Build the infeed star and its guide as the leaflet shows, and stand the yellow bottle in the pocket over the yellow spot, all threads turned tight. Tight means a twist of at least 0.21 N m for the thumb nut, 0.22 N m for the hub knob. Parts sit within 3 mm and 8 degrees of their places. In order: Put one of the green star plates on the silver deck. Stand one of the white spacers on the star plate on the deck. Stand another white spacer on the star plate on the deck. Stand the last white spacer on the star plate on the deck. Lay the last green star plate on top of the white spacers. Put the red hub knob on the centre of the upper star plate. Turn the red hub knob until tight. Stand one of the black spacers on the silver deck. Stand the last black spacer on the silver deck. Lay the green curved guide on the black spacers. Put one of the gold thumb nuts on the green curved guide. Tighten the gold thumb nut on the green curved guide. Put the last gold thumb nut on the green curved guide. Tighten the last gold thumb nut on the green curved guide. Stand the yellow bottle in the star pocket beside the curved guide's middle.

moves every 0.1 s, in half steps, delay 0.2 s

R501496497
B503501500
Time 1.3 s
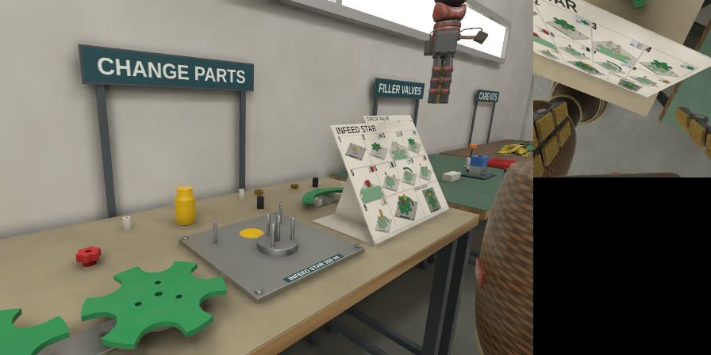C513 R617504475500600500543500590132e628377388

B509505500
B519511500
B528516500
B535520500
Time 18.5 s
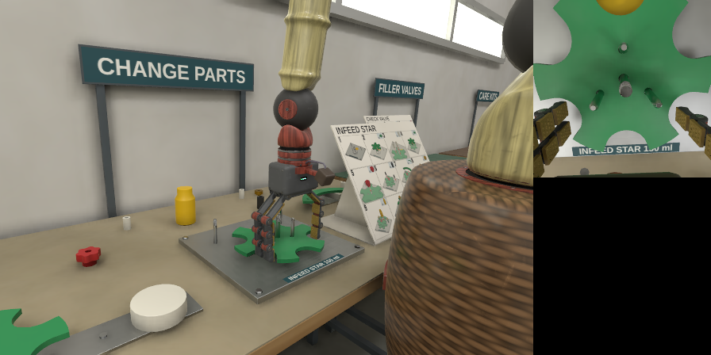C513 R514577400501600501577499564132e534406387

R484390508498502501460
R450400519498504501460
R415426534499504498460
R386462544
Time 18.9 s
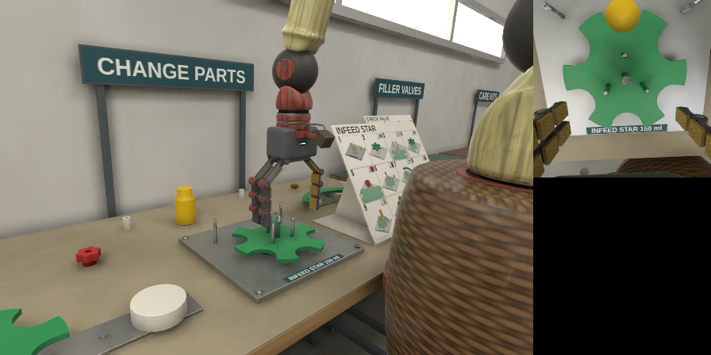C513 R511558401500600501577500564132e544394380

R375488549500502500460
R377506548498504501460
R380510546499504503460
R380512546499504503460
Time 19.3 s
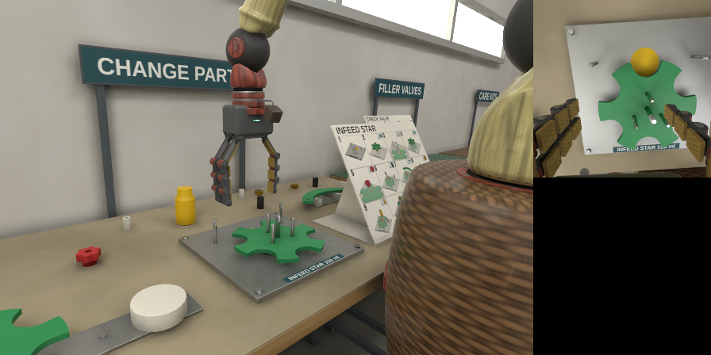C513 R488552410501600501578499562106e540393380

R380512546501504502460
R378514547501504502463
R378514547502504503500
R378514547500504504500
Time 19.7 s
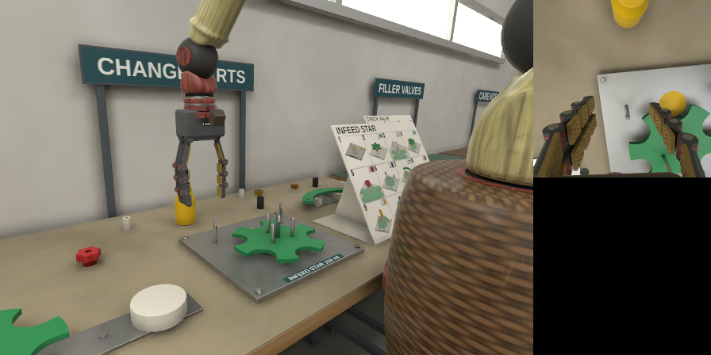C513 R463555419502600500580499560069e526404386

R378514547500504504500
R379516548
R381518547501502502500
R388522543501504502500
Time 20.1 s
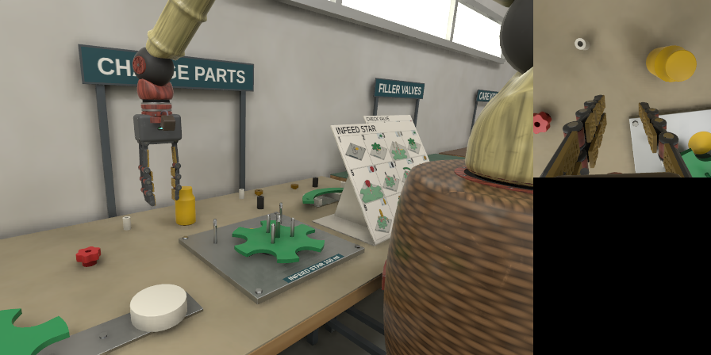C513 R438558428501600500582499558045e512419392

R405526537
R434532527500502504500
R463532516
R487520506
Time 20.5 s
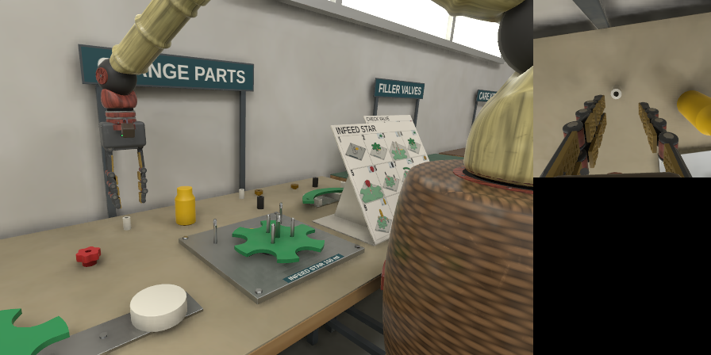C513 R416564437502600499583499556045e499439396

hold
R503496501
hold
hold
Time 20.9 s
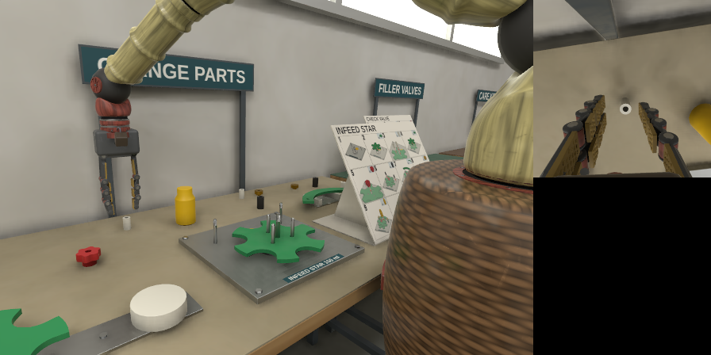C513 R412567438500600500583500556045e497447398

hold
R510502496
R517510494
R517522494
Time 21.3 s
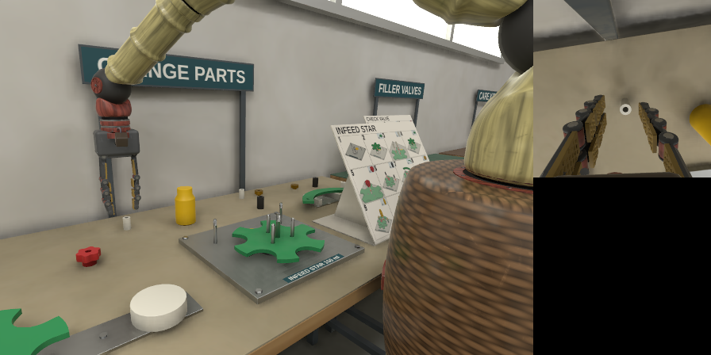C513 R412568438500600500583500556045e497447398

R510530496
R504530500
R503526501500500500477
R503516501
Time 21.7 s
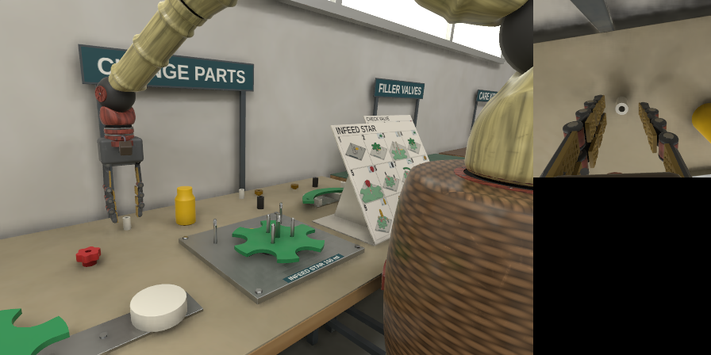C513 R415573437500600500583500556045e497448398

R503508501
hold
hold
R503496501500500500467
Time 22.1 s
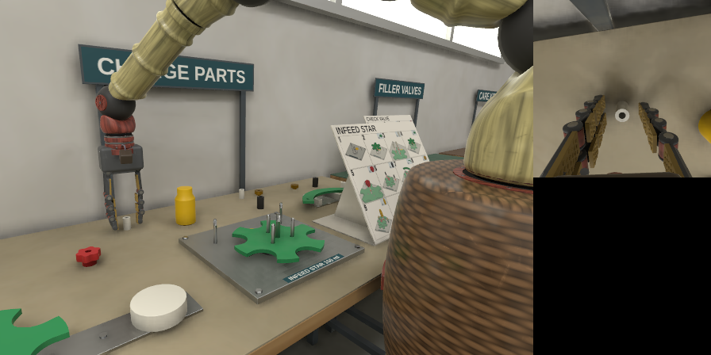C513 R414577437500600500583500556044e496451398

hold
hold
hold
hold
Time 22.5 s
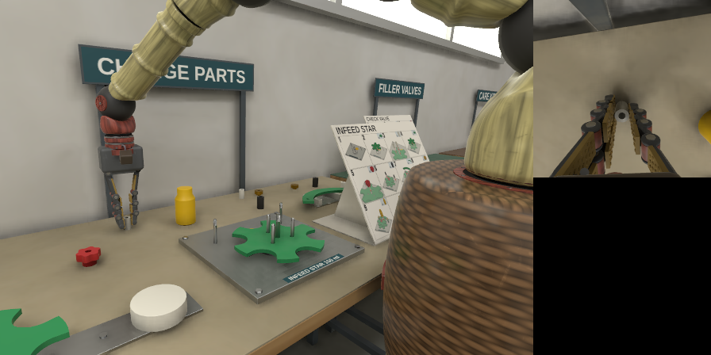C513 R414577437500600500583500556016e496451398

hold
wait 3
R508468498
R517440497
R543414490501498502500
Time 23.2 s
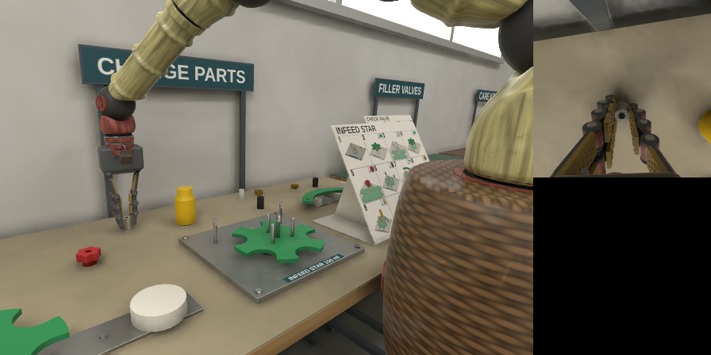C513 R414577437500600500583500556016e496451398

R576416482500496500500
R600428476
R618446474499496498500
R628468471
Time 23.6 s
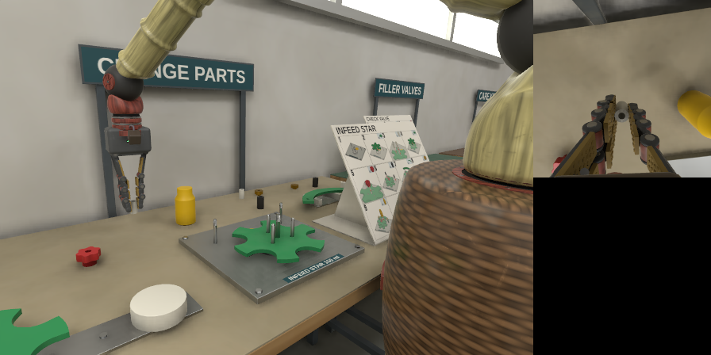C513 R422564435499600501582501557016e502434395

R628476471499496498500
R629482470498496497500
R629482470499494498500
R631484469
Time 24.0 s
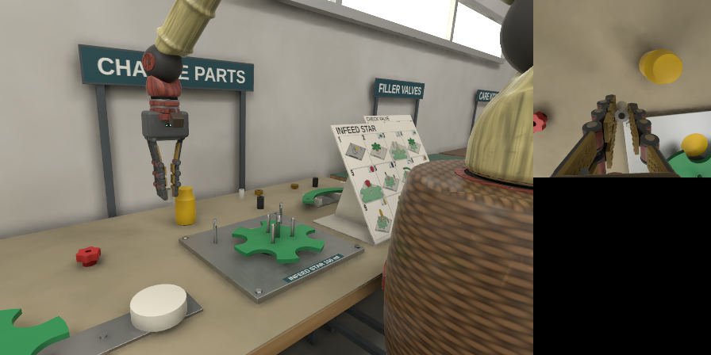C513 R447556429498600501581501559016e517414392

R631482469499496498500
R631484469499496498500
R629486470501496497500
R621494472501496497500
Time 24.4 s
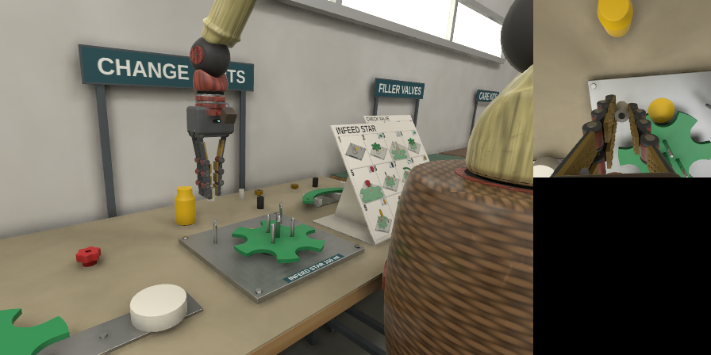C513 R470553424498600501579501561016e531401388

R605504475
R571520482498498497500e510496508
R539528490e488510515
R513522499e484512512
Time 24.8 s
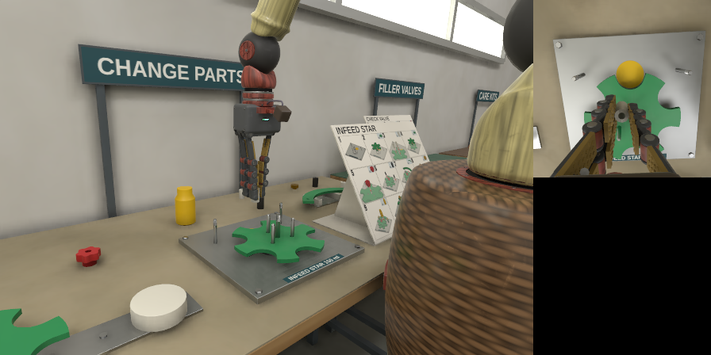C513 R497551417498600501577501563016e544394384

Re493508507
R503496498501500502500
R503494498
hold
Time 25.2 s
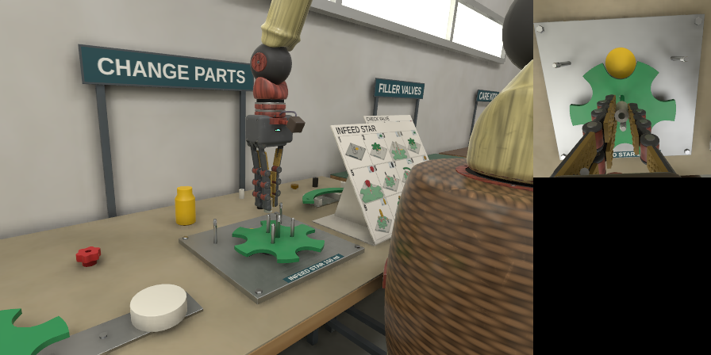C513 R502556416500600500577500564016e543395386

hold
R501502502
R503506501
R504508500
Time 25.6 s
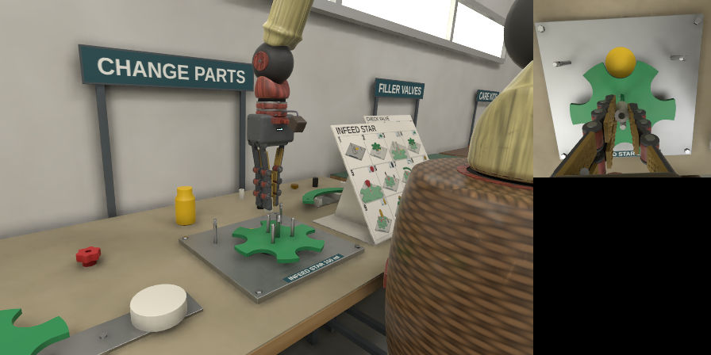C513 R502556416499600500577500564016e544395386

R503508498
R502508499
R502510499
R500510500
